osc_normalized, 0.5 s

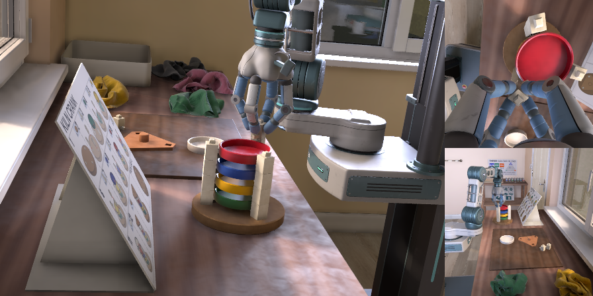R 386 293 178, 0 0 -100, 84 -55 0, 19, tips 0 -20 158, 19 0 157, 0 19 158, -20 0 158. Camera 650 1476 509, -15 -94 -31, -99 13 9

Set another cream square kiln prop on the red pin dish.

[0.062, -0.106, 0.218, 0.000, 0.000, 0.014, 0.34, 0.000, -0.113, 0.005, 0.119, 0.000, 0.009, 0.000, 0.121, 0.002, -0.110, 0.000, 0.009]
